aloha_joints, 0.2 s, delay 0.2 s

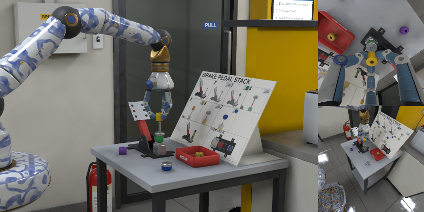R joints -27 44 -16 63 12 74 -99, 609 189 982, 0 1 -100, -36 93 1, 21, tips 0 -17 146, 17 10 145, -16 9 146. Torso joints 512. Camera 171 -1291 1271, 28 95 -16, 96 -28 0
[-0.478, 0.773, -0.285, 1.104, 0.216, 1.285, -1.731, 0.15, 0.000, -0.017, 0.146, 0.017, 0.010, 0.145, -0.016, 0.009, 0.146, 0.512]

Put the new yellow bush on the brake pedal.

[-0.478, 0.784, -0.279, 1.131, 0.217, 1.246, -1.733, 0.04, 0.000, 0.002, 0.136, -0.006, -0.003, 0.130, 0.008, -0.005, 0.130, 0.512]
